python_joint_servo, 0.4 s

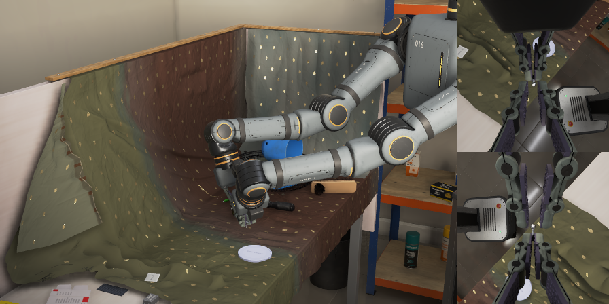R joints 47 -8 46 16 -100 102, 591 -67 210, -18 34 -92, 98 -5 -20, 2. L joints 53 -8 31 38 -91 -83, 599 -22 231, -18 -67 -72, -98 5 20, 13. Torso joints 851. Camera 1111 1415 906, -29 -90 -31, -95 31 -1
right.servo_j([0.813, -0.132, 0.797, 0.280, -1.752, 1.787])
right.gripper.move(0.002)
left.servo_j([0.918, -0.147, 0.534, 0.666, -1.583, -1.454])
left.gripper.move(0.013)
torso.move(0.851)

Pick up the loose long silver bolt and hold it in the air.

right.servo_j([0.813, -0.130, 0.796, 0.281, -1.751, 1.786])
right.gripper.move(0.000)
left.servo_j([0.891, -0.150, 0.586, 0.662, -1.603, -1.438])
